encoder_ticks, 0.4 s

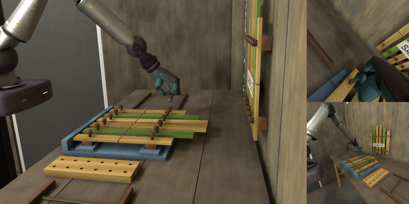R joints -14 42 3 93 -3 8 0, 624 190 89, -1 0 -100, 95 32 -1, 0, tips 21 45 81, 17 49 125, 6 44 74, -10 40 67, -22 39 60. Torso joints 649. Base. Camera 837 -834 362, -25 93 -26, 97 25 -5
1887,2525,2087,3108,2013,2142,2049,0,21,45,81,17,49,125,6,44,74,-10,40,67,-22,39,60,649,0,0,2048

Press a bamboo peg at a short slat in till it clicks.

1881,2556,2079,3107,2011,2108,2050,0,21,44,81,17,47,125,6,43,75,-10,40,67,-22,39,60,649,0,0,2048
